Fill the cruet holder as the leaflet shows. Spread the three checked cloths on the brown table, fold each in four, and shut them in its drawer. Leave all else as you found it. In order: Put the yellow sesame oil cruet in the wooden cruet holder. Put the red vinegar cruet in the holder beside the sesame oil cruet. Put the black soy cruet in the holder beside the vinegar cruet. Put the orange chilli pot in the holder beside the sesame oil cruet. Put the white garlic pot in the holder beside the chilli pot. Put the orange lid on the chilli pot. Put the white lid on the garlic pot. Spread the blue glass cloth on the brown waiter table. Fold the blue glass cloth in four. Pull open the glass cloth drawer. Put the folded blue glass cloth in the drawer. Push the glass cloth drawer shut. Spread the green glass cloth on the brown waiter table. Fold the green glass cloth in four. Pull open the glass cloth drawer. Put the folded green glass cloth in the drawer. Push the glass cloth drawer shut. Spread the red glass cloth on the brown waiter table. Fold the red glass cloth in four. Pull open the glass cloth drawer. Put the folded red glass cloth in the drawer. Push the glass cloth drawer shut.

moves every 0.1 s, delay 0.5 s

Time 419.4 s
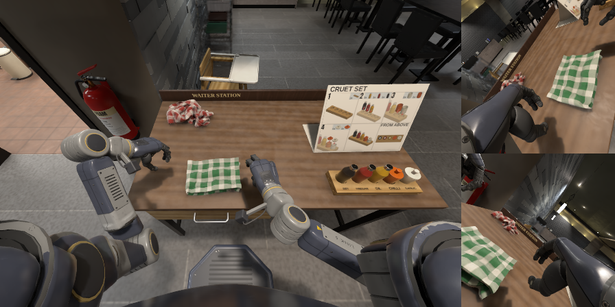C553 R516625329493583555482445581033t515523624i524571625m506571625r490540566l479539560e595613246 L433623336500600500445500417032t515477624i524429625m507429625r490460566l478461559e433628268 E500554

hold
R500499499 L500499499
hold
R500499499501500500500 B499500500
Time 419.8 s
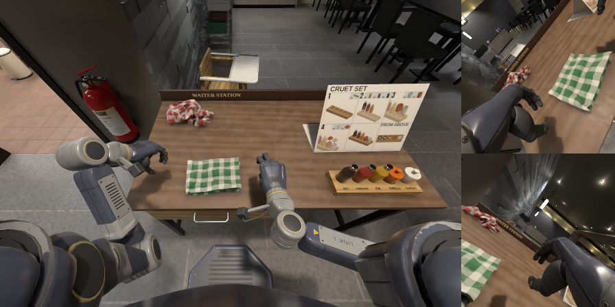C553 R524625331499577563498437577033t515523624i524571625m506571625r490540566l479539560e600609254 L432622332500600500457500410032t515477624i524429625m507429625r490460566l478461559e435629264 E500554

B495502500
B486507500
L499499498501499500500 B475512500
B465516500
